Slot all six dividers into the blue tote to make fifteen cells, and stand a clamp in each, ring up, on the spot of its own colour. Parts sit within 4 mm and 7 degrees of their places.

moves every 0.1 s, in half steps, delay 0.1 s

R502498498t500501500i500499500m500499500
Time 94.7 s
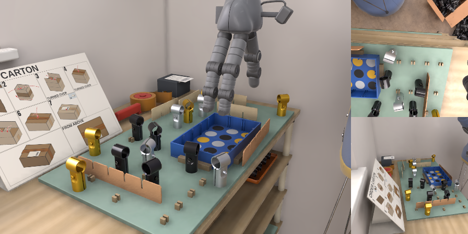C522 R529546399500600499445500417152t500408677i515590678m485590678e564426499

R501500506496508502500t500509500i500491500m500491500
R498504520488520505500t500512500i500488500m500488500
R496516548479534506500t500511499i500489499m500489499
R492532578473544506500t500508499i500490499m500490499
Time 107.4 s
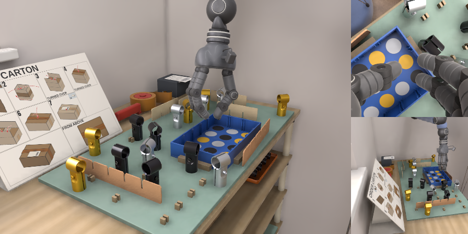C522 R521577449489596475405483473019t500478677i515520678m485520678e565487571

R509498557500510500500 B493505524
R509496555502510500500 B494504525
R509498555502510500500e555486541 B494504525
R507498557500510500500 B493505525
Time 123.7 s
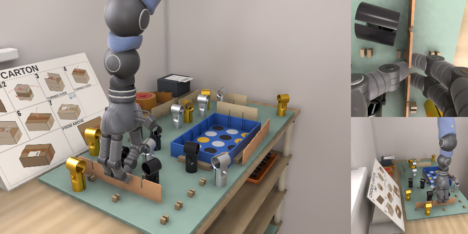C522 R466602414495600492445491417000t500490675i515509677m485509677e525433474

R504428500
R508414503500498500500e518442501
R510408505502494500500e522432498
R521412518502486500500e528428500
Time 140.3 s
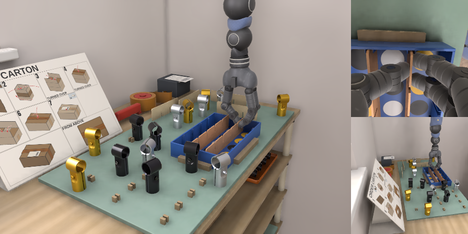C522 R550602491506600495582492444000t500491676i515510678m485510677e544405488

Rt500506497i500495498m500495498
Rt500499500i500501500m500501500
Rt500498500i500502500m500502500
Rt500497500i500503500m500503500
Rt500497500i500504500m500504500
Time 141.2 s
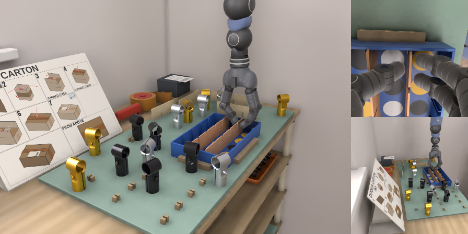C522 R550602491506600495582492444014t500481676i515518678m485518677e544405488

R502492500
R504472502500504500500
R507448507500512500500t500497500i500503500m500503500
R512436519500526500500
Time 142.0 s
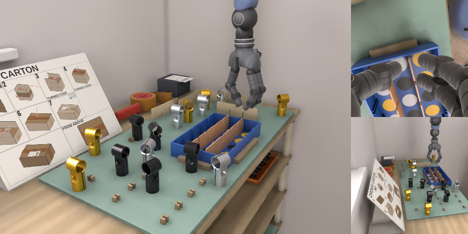C522 R555587499504600493553492416020t500478676i515520678m485521678e553392487

R526498550500568500500
R528504548500568500500
R530508549500568500500
R530510549500568500500
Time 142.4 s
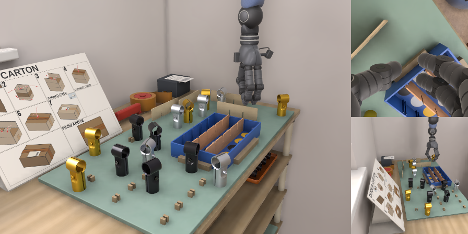C522 R560588510500600491506491401020t500478676i515520678m485521678e557394494

R528510546502566500500
R526512544502564500500
R525512542500560500500
R519510534500546500500
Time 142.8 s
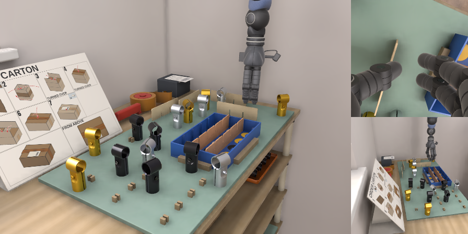C522 R565591520497600492461491408020t500478676i515520678m485521678e561398501

R514506521502532500500
R509504511502518500500
R506502502500508500500
R502500500
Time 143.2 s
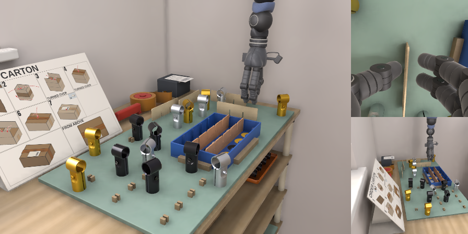C522 R567593523495600493446491416020t500478676i515520678m485521678e562400503

hold
hold
R502498498
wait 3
R500498496
hold
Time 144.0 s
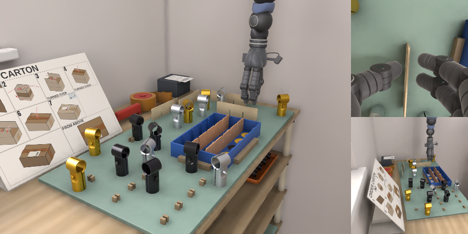C522 R567593523495600492447491416020t500478676i515520678m485521678e562400503

hold
hold
R500518498t500501500i500499500
R500538500t500506498i500494498m500495499
R498544500500500502500t500504500i500495500m500496500
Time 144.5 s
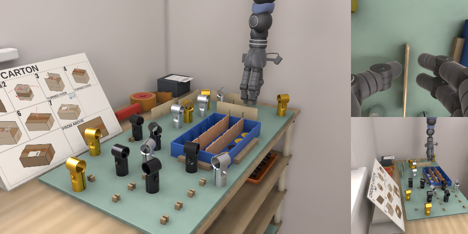C522 R567596523495600492447491416019t500479676i515520678m485521678e560404505

R500534500t500503501
R502518498t500501502i500497501m500497501
R502508496t500503501i500496501m500497501
Rt500505500i500495500m500496500
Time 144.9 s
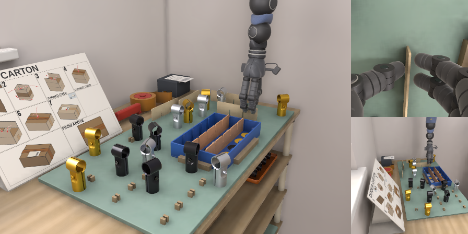C522 R566602523495600492447491416010t500483677i515515678m485516678e558409506

Rt500506500i500495500m500495500
Rt500505500i500494500m500495500
R500498500t500505500m500495500
Rt500503499i500498499m500498499
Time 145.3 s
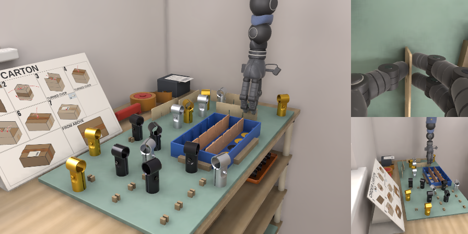C522 R566602523495600492447491416000t500488677i515510679m485511678e558409506

Rt500512494i500491495m500492496
R500494498t500521488i500484491m500485492
R500470496t500525486i500480490m500481491
R501442492
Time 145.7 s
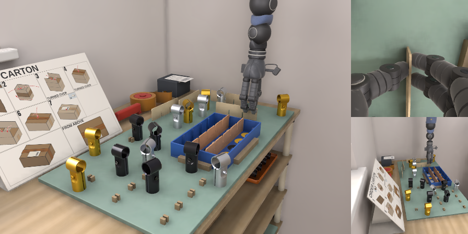C522 R566602523495600492447491416000t500490676i515509678m485510677e559407506

R498418478
R491410459500502500500
R481422436
R475446418
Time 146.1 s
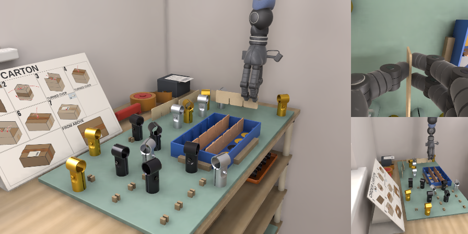C522 R565586517494600493446491416000t500490676i515509678m485510677e565390499

R468476399
R465498387500502498500
R465514385
R469520393500502500500
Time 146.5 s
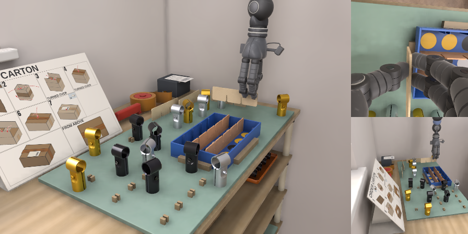C522 R558582496495600493445492417000t500490676i515509678m485510677e563386493

R479522420
R488520451
R496514478
R501508492
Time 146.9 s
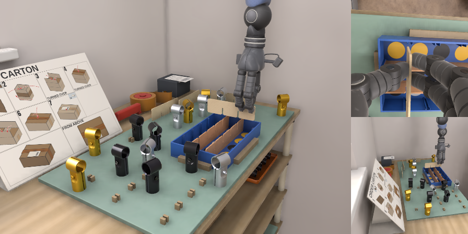C522 R553587481495600494445492417000t500490676i515509678m485510677e560391494

hold
hold
R502498500
hold
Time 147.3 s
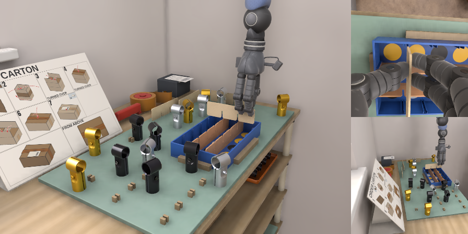C522 R553587481495600493445492417000t500490676i515509678m485510677e559391494

hold
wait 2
R504496502
hold
R502498500
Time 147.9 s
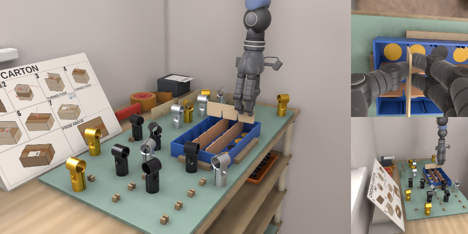C522 R553587481495600493445492417000t500490676i515509678m485510677e559391494

hold
hold
R504500500500502500500
R504504500498504502500
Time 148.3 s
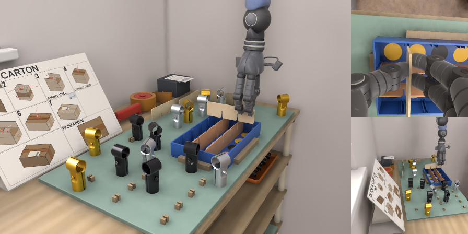C522 R553588481495600493444492417000t500490676i515509678m485510677e559392494

R504508502498504502500
R504508502498504502500
R506508502498504502500
R504510500
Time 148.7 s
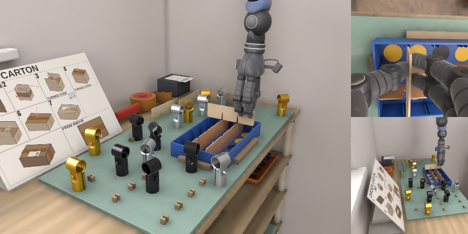C522 R553590482494599492442490419000t500490676i515509678m485510677e559394496

R502510498
R502510496
R502508498
R502508500
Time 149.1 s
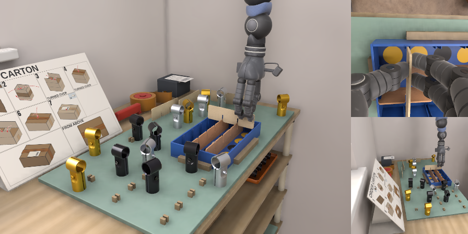C522 R554592482493599491442489420000t500490676i515509678m485510677e558397497

R502510500
R502512500
R502512500
R502512500
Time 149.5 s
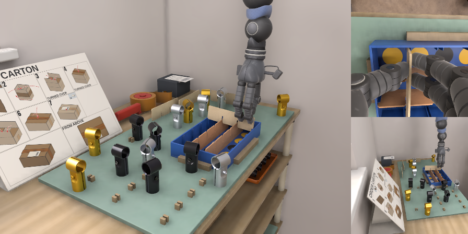C522 R554595482493599492442489420000t500490676i515509678m485510677e557399498

R502512500
R502512500
R502512500
R502512500
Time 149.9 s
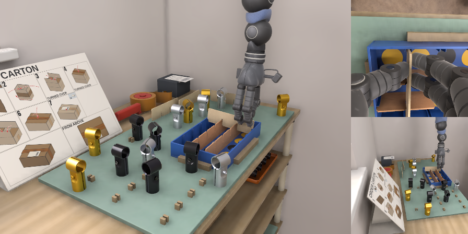C522 R553597482493599492442489419000t500490676i515509678m485510677e556402499

R502512500
R502498500500500500500
hold
hold
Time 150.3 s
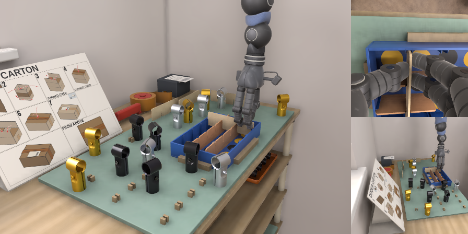C522 R553598482493599492442489419000t500490676i515509678m485510677e555402499

hold
hold
hold
hold
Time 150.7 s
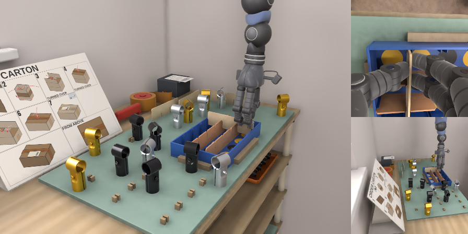C522 R553598482493599492442489419000t500490676i515509678m485510677e555402499

R502500498
R502506498
R502508500
R502510500
R502510500
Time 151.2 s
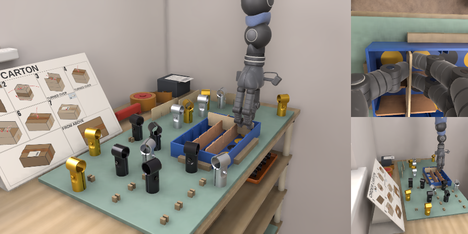C522 R553599482493599492442489419000t500490676i515509678m485510677e555404499

R502512500
R502510500
R502510500
R504510500
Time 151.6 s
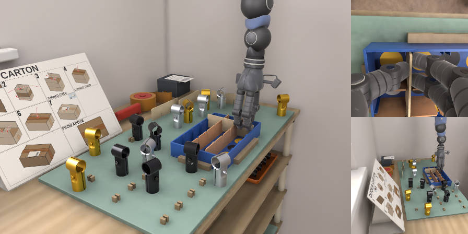C522 R553601482493599492442489420000t500490676i515509678m485510677e554406500

hold
hold
R504502498
hold
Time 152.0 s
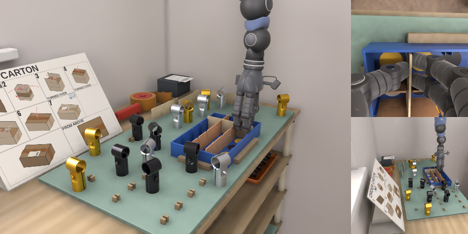C522 R553602482493599492442489420000t500490676i515509678m485510677e554406500

R502498500
hold
hold
hold
R502498500
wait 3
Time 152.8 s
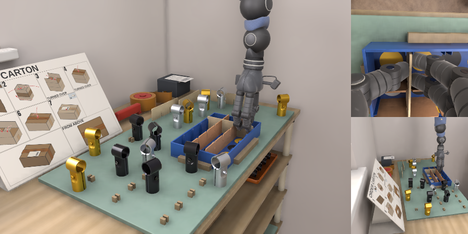C522 R553602482493599492442489420000t500490676i515509678m485510677e554406500

Rt500522488m500482492
Rt500511495i500491496m500491496
R504502498500500500500t500499500i500500501m500500501
Rt500498500i500502500m500502500
R504502498t500498500i500503500m500503500
Rt500497499i500503499m500504499
Rt500493500i500507500m500506500
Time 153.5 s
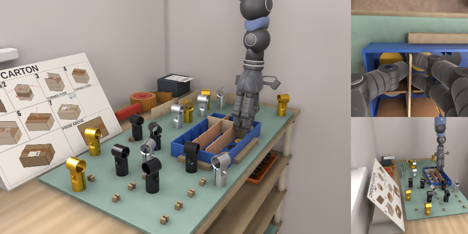C522 R553602482493599492442489420003t500487676i515512678m485513678e553407500

Ri500507500m500504500
Ri500505501
Ri500502500m500501500
hold
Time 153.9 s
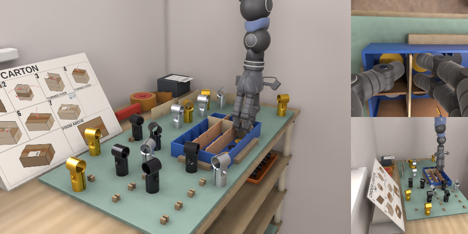C522 R553602482493599492442489420015t500481676i515518678m485517678e553407500

R502480502
R503454506t500498500i500501500m500502500
R506432521t500497500i500502500m500503500
R509426539
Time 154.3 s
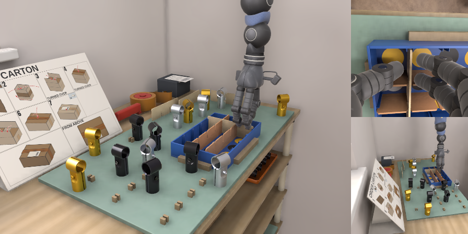C522 R554595484493599492442489419017t500479676i515519678m485519678e557398498

R512440567
R514464594
R517488614500500498500
R518504624
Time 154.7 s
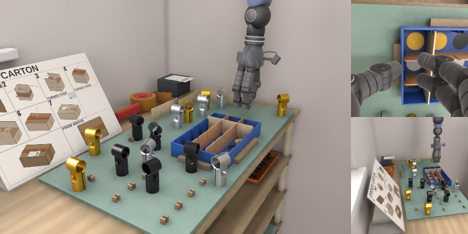C522 R556586501493599492442489419020t500478676i515520678m485520678e562391497

R519510628
R521508628
R522506626502498500500
R522508624
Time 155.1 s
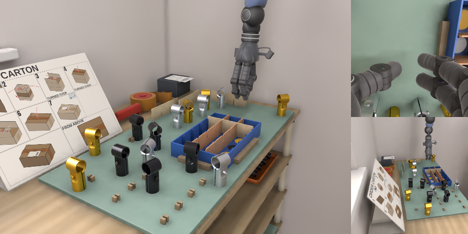C522 R560589529494599491442490419020t500478676i515520678m485520678e563397502

R520510624
R518512620502500498500
R514510599
R510510569
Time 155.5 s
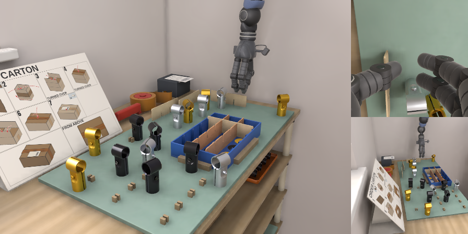C522 R563591553495600492442490419020t500478676i515520678m485520678e562406508

R507506541
R505504516
R504500504
hold
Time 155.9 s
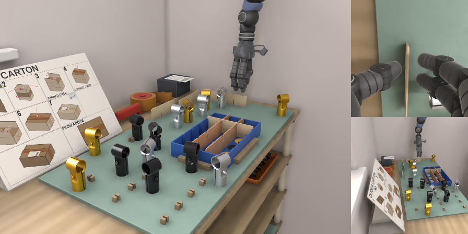C522 R565593559495600492442491419020t500478676i515520678m485520678e562410510

hold
hold
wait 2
R498496496
hold
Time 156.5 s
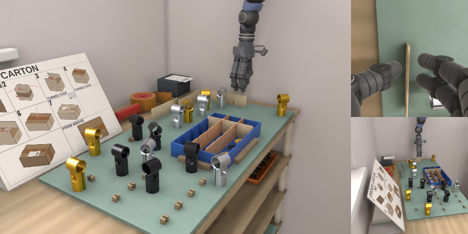C522 R564593559495600492442491419020t500478676i515520678m485520678e562410510

hold
R502500498
R500518498502498500500t500502500i500499500m500499500
R498536498500496502500t500507498i500494499m500495499
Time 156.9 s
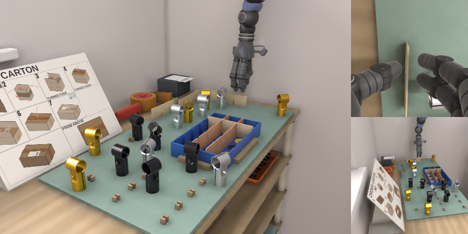C522 R564594559495600493443491418020t500478676i515520678m485520678e561411510

R498540496500496502500t500504500i500495500m500496500
R498532498t500503501m500496501
R502518498t500502502i500496501m500497501
R502508498t500504500i500496500m500496500
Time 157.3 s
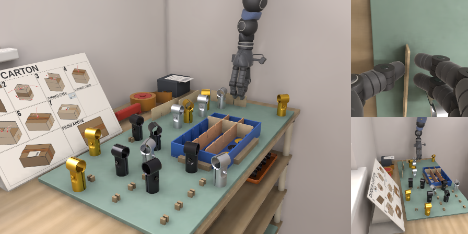C522 R564602559494600492444491418010t500483677i515515678m485516678e559418512

Rt500505500i500495500m500495500
Rt500506500i500495500m500495500
Rt500505500i500495500m500495500
Rt500501500i500499500m500497500
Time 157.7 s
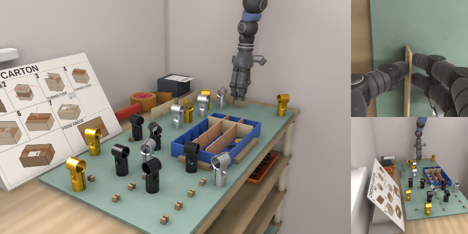C522 R564602559494600493444491418000t500488677i515510679m485511679e559418512

Rt500510495i500492496m500492496
Rt500519490i500485493m500485493
R500494496t500525485i500481490m500481490
R500470496t500524486m500482491
